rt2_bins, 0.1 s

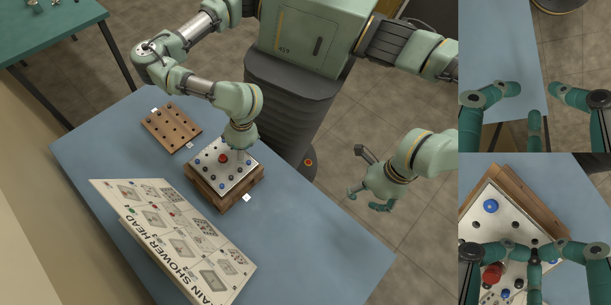R 406 -16 130, 0 1 -100, 0 100 1, 11, tips 0 -14 131, 12 6 132, -12 7 131. L 370 345 169, 0 0 -100, -100 -7 0, 39, tips 0 27 146, 24 -14 147, -24 -14 147. Base. Camera 744 160 818, -40 -26 -88, -52 85 -1

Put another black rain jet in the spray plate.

0 128 128 125 128 128 128 255 128 128 128 128 128 128 128 128 128 128 128 128 128 128 128 183 128 128 128 128 128 128 128 128 128 128 128 128
